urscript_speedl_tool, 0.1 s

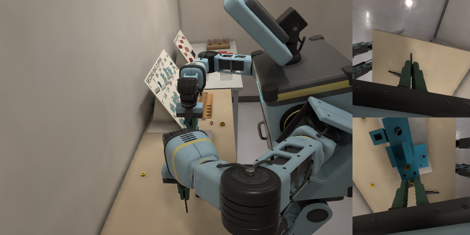R -2 636 947, -1 100 0, 99 1 -15, 16. L -41 631 568, 0 100 0, -99 0 15, 5. Base. Camera 851, -6 52 86, 99 11 0

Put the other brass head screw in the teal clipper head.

speedl(in_tool([0.000, -0.002, -0.080, 0.00, 0.00, 0.00]), a=5) # right
rq_move(219) # right
speedl(in_tool([0.000, 0.000, 0.000, 0.00, 0.00, 0.00]), a=5) # left
rq_move(254) # left
set_base([0.000, 0.000, 0.00])
